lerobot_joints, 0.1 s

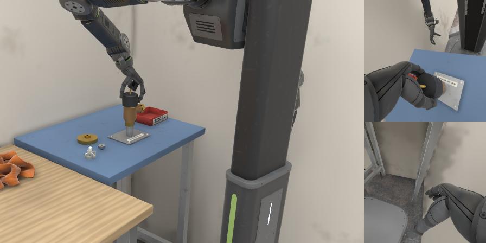R joints -20 10 -4 30 -31 29 59, 106 -243 635, -7 36 -93, 98 -15 -13, 81, tips 13 -10 103, 18 89 104, 3 90 105, -11 90 102, -24 88 86. L joints 84 27 -123 93 103 -40 -55, 434 79 979, 9 26 -96, 32 91 27, 54, tips 11 -6 105, 20 -74 106, 5 -73 105, -8 -33 50, -17 -33 45. Torso joints 931. Base. Camera -701 929 1402, 67 -66 -34, -69 -72 6
{"right_j1.pos": -19.6, "right_j2.pos": 10.3, "right_j3.pos": -3.8, "right_j4.pos": 30.2, "right_j5.pos": -31.5, "right_j6.pos": 28.7, "right_j7.pos": 59.0, "right_grip.pos": 100, "right_thumb_x.pos": 12.6, "right_thumb_y.pos": -10.4, "right_thumb_z.pos": 103.3, "right_index_x.pos": 17.7, "right_index_y.pos": 89.0, "right_index_z.pos": 104.3, "right_middle_x.pos": 3.3, "right_middle_y.pos": 89.6, "right_middle_z.pos": 105.3, "right_ring_x.pos": -10.5, "right_ring_y.pos": 89.9, "right_ring_z.pos": 102.2, "right_little_x.pos": -23.6, "right_little_y.pos": 87.9, "right_little_z.pos": 85.7, "left_j1.pos": 84.5, "left_j2.pos": 27.2, "left_j3.pos": -123.5, "left_j4.pos": 92.7, "left_j5.pos": 103.3, "left_j6.pos": -39.8, "left_j7.pos": -54.9, "left_grip.pos": 67, "left_thumb_x.pos": 11.1, "left_thumb_y.pos": -6.5, "left_thumb_z.pos": 104.6, "left_index_x.pos": 19.7, "left_index_y.pos": -73.9, "left_index_z.pos": 105.5, "left_middle_x.pos": 4.7, "left_middle_y.pos": -72.9, "left_middle_z.pos": 105.1, "left_ring_x.pos": -7.8, "left_ring_y.pos": -33.2, "left_ring_z.pos": 50.2, "left_little_x.pos": -17.4, "left_little_y.pos": -32.6, "left_little_z.pos": 45.0, "t1.pos": 930.9, "forward.pos": 0.0, "left.pos": 0.0, "turn_left.pos": 0.0}

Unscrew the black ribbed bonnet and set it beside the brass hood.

{"right_j1.pos": -19.5, "right_j2.pos": 10.2, "right_j3.pos": -3.8, "right_j4.pos": 30.0, "right_j5.pos": -31.4, "right_j6.pos": 28.8, "right_j7.pos": 58.9, "right_grip.pos": 100, "right_thumb_x.pos": 12.5, "right_thumb_y.pos": -10.3, "right_thumb_z.pos": 103.3, "right_index_x.pos": 17.8, "right_index_y.pos": 89.0, "right_index_z.pos": 104.3, "right_middle_x.pos": 3.3, "right_middle_y.pos": 89.6, "right_middle_z.pos": 105.3, "right_ring_x.pos": -10.6, "right_ring_y.pos": 89.9, "right_ring_z.pos": 102.2, "right_little_x.pos": -23.6, "right_little_y.pos": 87.8, "right_little_z.pos": 85.8, "left_j1.pos": 83.4, "left_j2.pos": 31.7, "left_j3.pos": -122.9, "left_j4.pos": 100.9, "left_j5.pos": 71.5, "left_j6.pos": -34.3, "left_j7.pos": 9.0, "left_grip.pos": 49, "left_thumb_x.pos": 15.1, "left_thumb_y.pos": -23.4, "left_thumb_z.pos": 103.6, "left_index_x.pos": 19.8, "left_index_y.pos": -65.9, "left_index_z.pos": 105.6, "left_middle_x.pos": 4.6, "left_middle_y.pos": -63.9, "left_middle_z.pos": 104.1, "left_ring_x.pos": -7.9, "left_ring_y.pos": -33.3, "left_ring_z.pos": 49.4, "left_little_x.pos": -17.3, "left_little_y.pos": -33.5, "left_little_z.pos": 43.7, "t1.pos": 931.2, "forward.pos": -0.1, "left.pos": 0.0, "turn_left.pos": 0.0}
